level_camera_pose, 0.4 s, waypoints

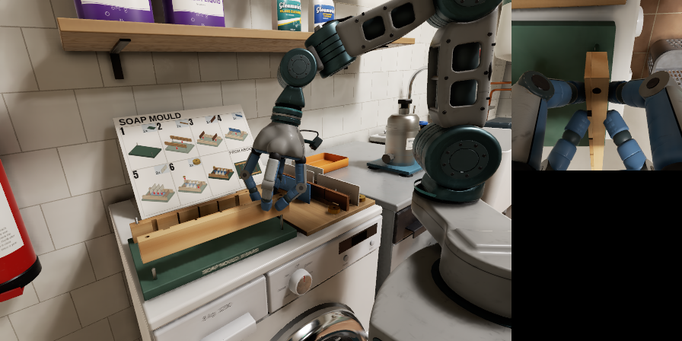R 12 228 508, -26 95 -16, -20 -22 -95, 26, tips 0 -22 156, 22 0 156, 0 23 156, -23 0 156. Base. Camera 327, -2 30 95, 100 7 0
R503557377474595484480478405026t500500500i500500500m500500500r500500500 B500500500

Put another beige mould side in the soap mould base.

R503557376474595483480478405011t500522489i464500475m500463474r536500476
